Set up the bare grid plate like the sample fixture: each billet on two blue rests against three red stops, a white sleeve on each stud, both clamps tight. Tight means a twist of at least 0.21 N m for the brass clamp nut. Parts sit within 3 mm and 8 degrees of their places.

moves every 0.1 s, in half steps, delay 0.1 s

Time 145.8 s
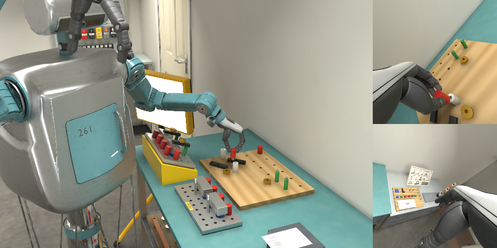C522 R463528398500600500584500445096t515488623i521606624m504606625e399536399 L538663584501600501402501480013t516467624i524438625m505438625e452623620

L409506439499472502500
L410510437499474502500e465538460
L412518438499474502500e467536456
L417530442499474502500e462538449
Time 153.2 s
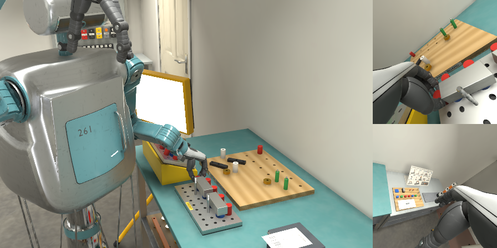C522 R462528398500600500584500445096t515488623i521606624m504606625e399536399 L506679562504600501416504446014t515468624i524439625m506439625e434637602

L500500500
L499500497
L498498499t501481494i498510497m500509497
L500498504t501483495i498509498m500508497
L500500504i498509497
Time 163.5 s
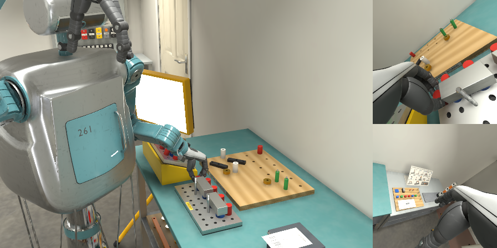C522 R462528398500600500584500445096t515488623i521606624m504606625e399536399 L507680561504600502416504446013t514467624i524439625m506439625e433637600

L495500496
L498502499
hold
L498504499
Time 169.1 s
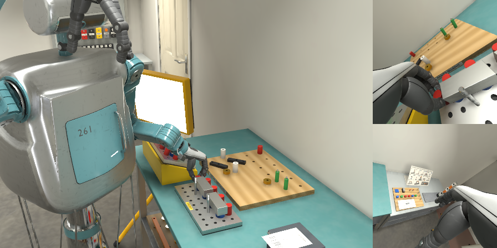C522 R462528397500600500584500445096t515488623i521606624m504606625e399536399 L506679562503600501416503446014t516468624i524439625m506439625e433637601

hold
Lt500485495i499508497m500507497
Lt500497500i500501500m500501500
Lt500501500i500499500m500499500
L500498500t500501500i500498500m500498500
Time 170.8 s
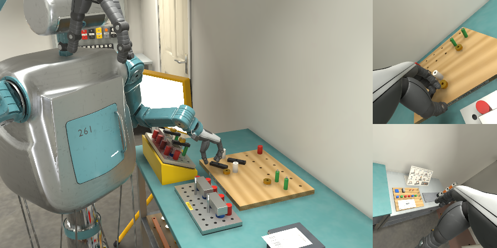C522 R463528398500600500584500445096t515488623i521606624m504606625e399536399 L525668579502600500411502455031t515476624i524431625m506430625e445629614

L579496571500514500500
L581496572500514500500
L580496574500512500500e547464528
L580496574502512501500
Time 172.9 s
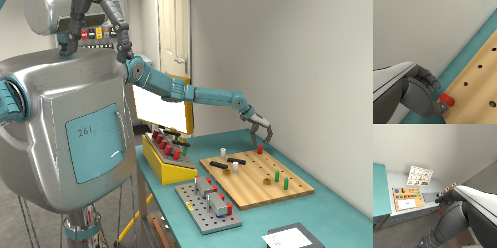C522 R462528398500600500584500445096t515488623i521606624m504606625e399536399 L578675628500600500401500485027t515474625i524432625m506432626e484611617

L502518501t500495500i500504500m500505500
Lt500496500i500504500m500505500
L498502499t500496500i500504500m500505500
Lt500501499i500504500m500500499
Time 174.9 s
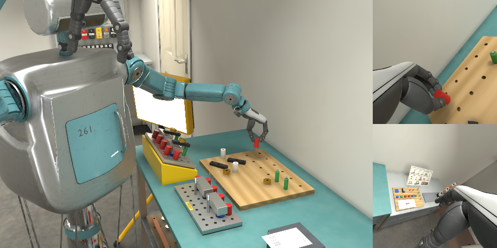C522 R463528398500600500584500445096t515488623i521606624m504606625e399536399 L567659601501600501401501486014t516467624i524438625m506439626e474611623

L456482399497502501500
L456482399
L458482399499502502500
L458482399
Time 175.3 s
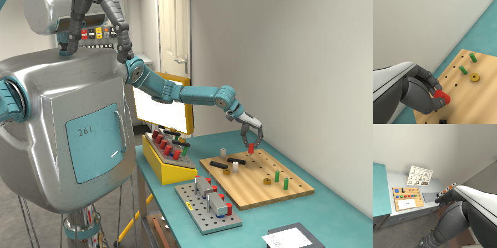C522 R463528398500600500584500445096t515488623i521606624m504606625e399536399 L558655579501600500401501487013t516467624i524438625m506439626e476614620

L458482399499502502500
L458482399
L458482399500504500500
L458480399
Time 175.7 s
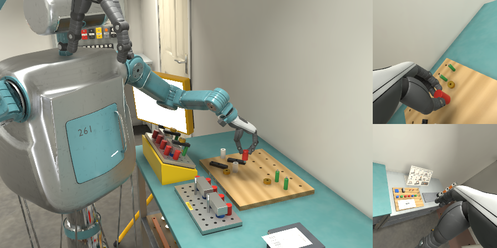C522 R463528398500600500584500445096t515488623i521606624m504606625e399536399 L548651557500600501401500488013t516467624i524438625m506439626e483619611

L458480399
L458482399499502502500
L456482399
L456484399e529526408
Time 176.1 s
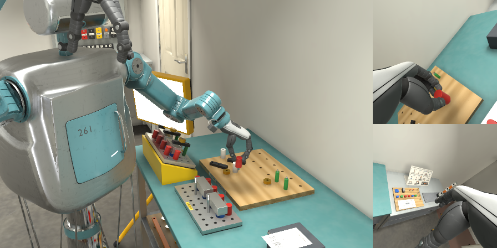C522 R463528398500600500584500445096t515488623i521606624m504606625e399536399 L539647535500600501401500489013t516467624i524438625m506439626e491627593

L458488399498502499500e526516409
L459498402497504501500e547484431
L460508409e573446452
L471532434e559448467
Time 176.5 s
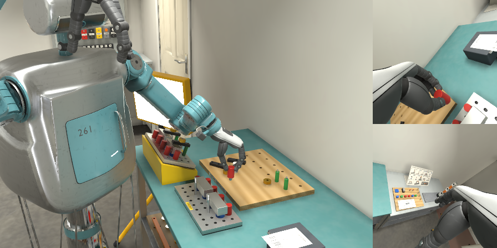C522 R462528397500600500584500445096t515488623i521606624m504606625e399536399 L530646513500600500400500491013t516467624i524438625m506439626e501624577

L481560454e517486477
L489586475499500502500
L495600491
L498598499
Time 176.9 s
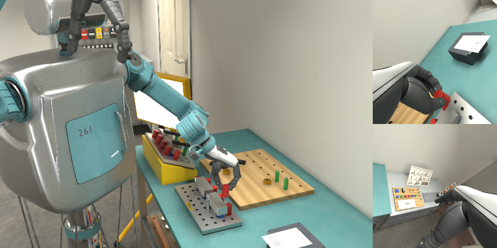C522 R463528397500600500584500445096t515488623i521606624m504606625e399536399 L526660504500600500400500491013t516467624i524438625m506439626e501625574

L499582502
L501552503
L499520502
L499504502t502476491
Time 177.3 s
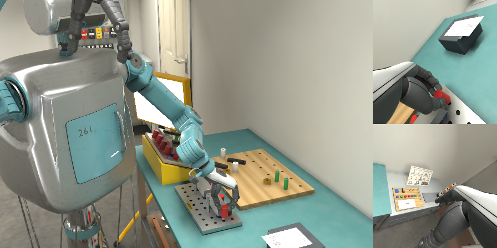C522 R463528398500600500584500445096t515488623i521606624m504606625e399536399 L526675504500600500400500491013t516467624i524438625m506439626e497628575

Lt501483494i498508497m499510495
hold
L499500502501500498500
L498502505m500509496
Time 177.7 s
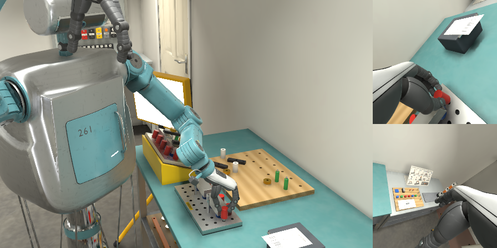C522 R463528398500600500584500445096t515488623i521606624m504606625e399536399 L526675504500600500400500491014t516468624i524438625m505439625e497628576

L497506507501500498500
L498508504
L499510502e502496501
L499510502
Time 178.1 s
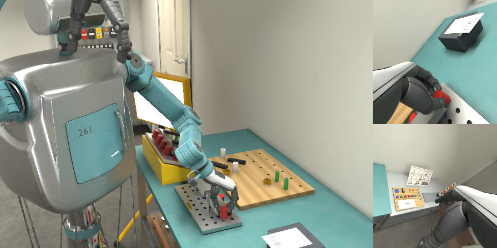C522 R463528398500600500584500445096t515488623i521606624m504606625e399536399 L526676505501600500400501491014t516467624i524438625m506439625e497628576

L499510502
L499510502
L500510500
L500510500
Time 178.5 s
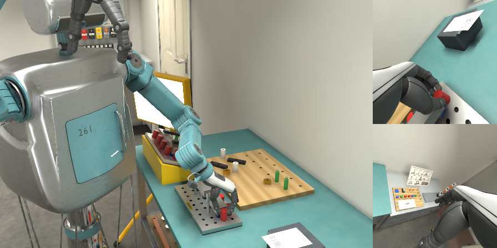C522 R463528398500600500584500445096t515488623i521606624m504606625e399536399 L526678505501600500400501491014t516467624i524438625m506439625e497628576

L500508500
hold
Lt500480493i498510497m500511496
Lt501478492i498511496m500512495
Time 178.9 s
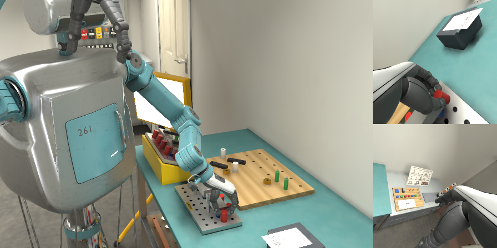C522 R462528398500600500584500445096t515488623i521606624m504606625e399536399 L526679505502600500400502491014t516467624i524438625m506439625e496628576

Lt501475491i498512496m500513495
Lt501486496i499507498m500507497
Lt500499500i500501500m500501500
Lt500501500i500499500m500499500
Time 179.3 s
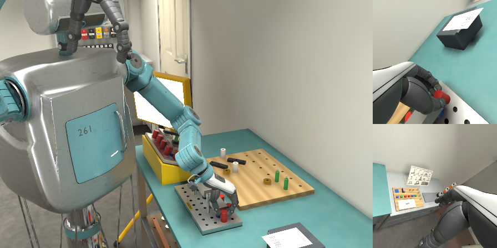C522 R462528398500600500584500445096t515488623i521606624m504606625e399536399 L526679505502600500400502491015t515468624i524438625m506439625e496628576

L499500502t500501500i500498500m500498500
Lt500501500i500498500m500498500
Lt500502500i500497500m500497500
L500498500t500507499i500493500m500493499
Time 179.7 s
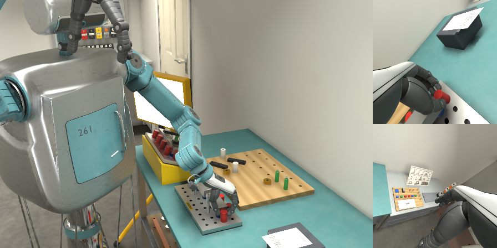C522 R463528397500600500584500445096t515488623i521606624m504606625e399536399 L526679505501600500400501491020t516470625i524435625m506436626e496628577

L500494500t500508499i500494500
L500482500500504500500t499506500i500497501m500496500
L501464503500510500500t500502500i500501500
L504454515500524500500t500499500
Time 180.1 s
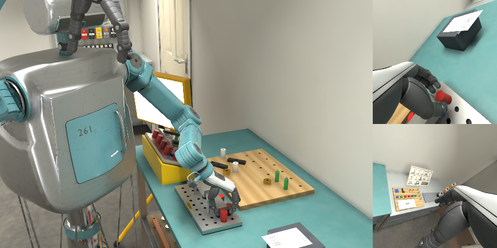C522 R463528397500600500584500445096t515488623i521606624m504606625e399536399 L526675506501600501400501495032t515477624i524430626m506430625e497627578

L512456536500548500500
L516464556500562500500
L517476569500568500500
L517486574501570503500
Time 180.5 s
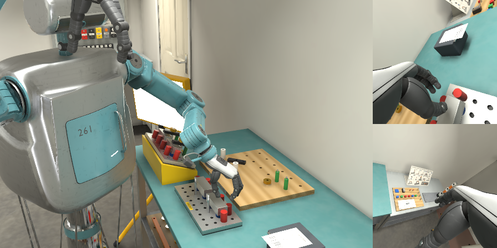C522 R463528398500600500584500445096t515488623i521606624m504606625e399536399 L529667516502600500407502536030t515476624i524431625m506430625e501613599

L517490574501570503500
L517494574499568502500
L519498575498566504500
L519498570499562502500
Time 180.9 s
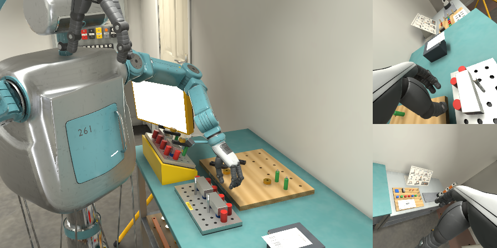C522 R463528398500600500584500445096t515488623i521606624m504606625e399536399 L532666532500600501437500577030t515476624i524431625m506430625e498591616

L517496558497552501500
L515498549499542502500
L515498544500540500500
L512500545500542500500
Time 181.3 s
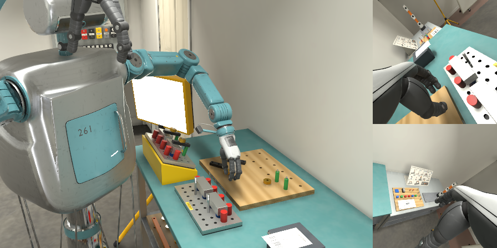C522 R463528397500600500584500445096t515488623i521606624m504606625e399536399 L535665544500600500467500594030t515476624i524431625m506430625e496582620

L513500548500544500500
L512498547500546500500
L514498555500554500500
L516498567500562500500
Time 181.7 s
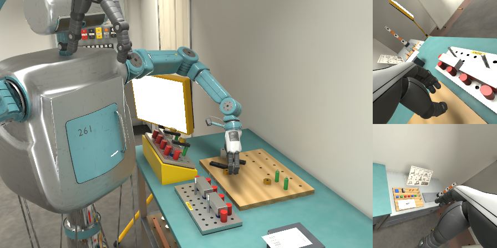C522 R463528398500600500584500445096t515488623i521606624m504606625e399536399 L538665555501600500502500600030t515476624i524431625m506430625e496582621

L518496572499568502500
L520498573500570500500e522522475
L520500573502570501500
L519502575503570499500
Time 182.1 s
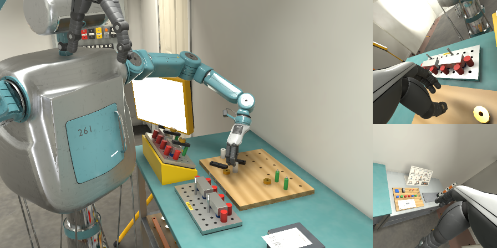C522 R463528398500600500584500445096t515488623i521606624m504606625e399536399 L542664571500600499551501586030t515476624i524431625m506430625e500586616

L517512574503570499500
L517520569504568500500
L512532550504554500500
L507540527504538500500
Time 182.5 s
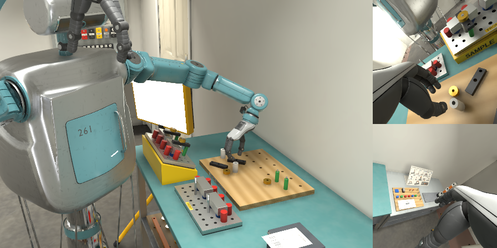C522 R463528398500600500584500445096t515488623i521606624m504606625e399536399 L545668585500600499584501554030t515476624i524431625m506430625e505593607

L503530512503522499500
hold
hold
hold
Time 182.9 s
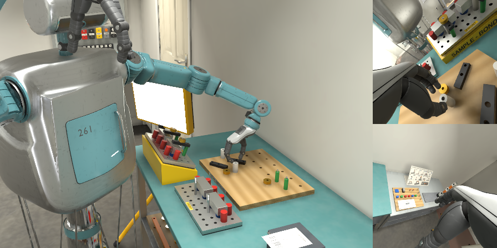C522 R463528398500600500584500445096t515488623i521606624m504606625e399536399 L546672586500600500589500545030t515476624i524431625m506430625e507596604

L500500500502500501500
hold
L500506500t500497500i500503500m500505500
L499520502i500504500
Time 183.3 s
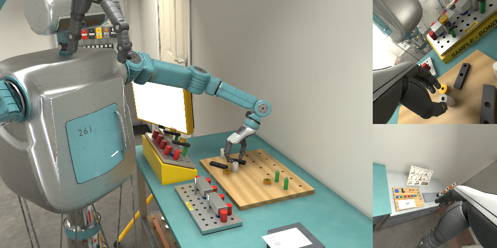C522 R463528398500600500584500445096t515488623i521606624m504606625e399536399 L546673586500600500589500545029t516475624i524432625m506431625e507596603

L499528502t500497501m500505500
L500524500t500497501i500504501m500505500
L500514500t499497500i500504500m500505500
L500506500t499495500i500505500m500505500
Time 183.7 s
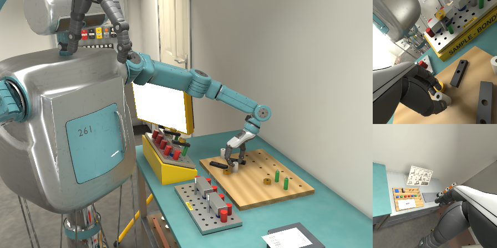C522 R463528398500600500584500445096t515488623i521606624m504606625e399536399 L545677587500600500589500545019t516472625i524436626m506438626e507599601

L500502500t500495500i500506500m500505500
Lt500500499i500505500m500500499
Lt500500499i500506500m500500499
Li500506499
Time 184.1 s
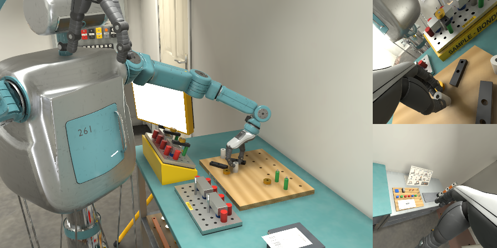C522 R463528398500600500584500445096t515488623i521606624m504606625e399536399 L545677587500600500589500545016t515471624i524442626m506439625e507599601

Lt500493499i499502499m500504499
Lt501485497i498504498m500506498
L500498500t501487497i499502498m500505498
L500492500i499504498m500505498
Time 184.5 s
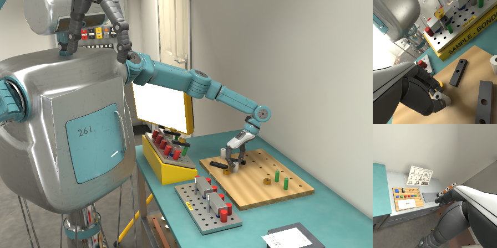C522 R463528398500600500584500445096t515488623i521606624m504606625e399536399 L545677587500600500589500545013t515469624i524443625m506439625e507599601

L499478497500496500500t501487496i499506497m500507497
L493460492500484500500t501486496i498507498m500508497
L479446479500470500500
L459442459500458500500t502484495i498508498m499509496
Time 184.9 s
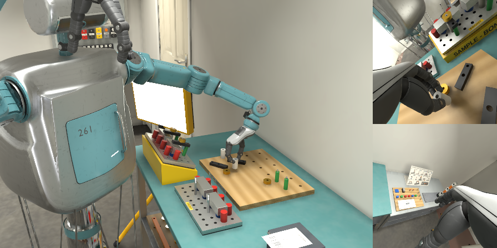C522 R463528398500600500584500445096t515488623i521606624m504606625e399536399 L544670584500600501583499555013t515469624i524443625m507439625e504593609

L441444442498450499500t502482494i498509497m499510496
L430454433498446499500t502481494
L428462427497444501500
L426470427497444501500
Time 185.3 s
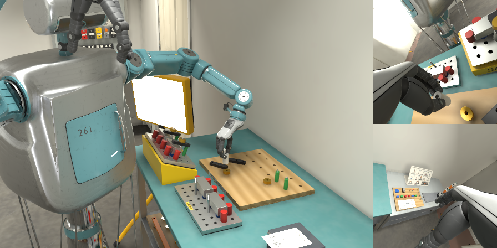C522 R462528398500600500584500445096t515488623i521606624m504606625e399536399 L530660571501600501556498583012t515469624i524443625m506440625e495578622

L424474426497444501500
L424474426497444501500e468452523
L430480431497448501500e475468515
L442488440497456501500e489478506
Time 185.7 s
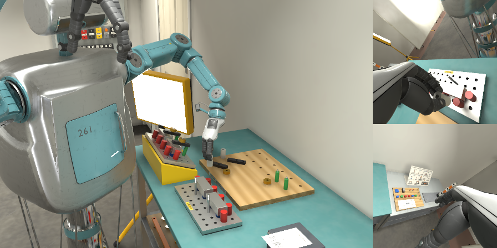C522 R462528398500600500584500445096t515488623i521606624m504606625e399536399 L514654555501600502519498598012t515469624i524443625m506440625e488567627

L450498451499464502500
L458506457497470501500
L470520469497476501500
L481530483497482501500
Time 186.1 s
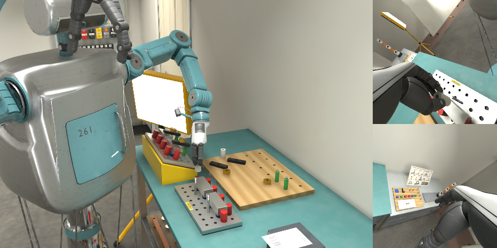C522 R463528397500600500584500445096t515488623i521606624m504606625e399536399 L505656546500600501496499600012t515469624i524443625m506440625e489567626

L493520492
hold
hold
Lm500511495
L502502501
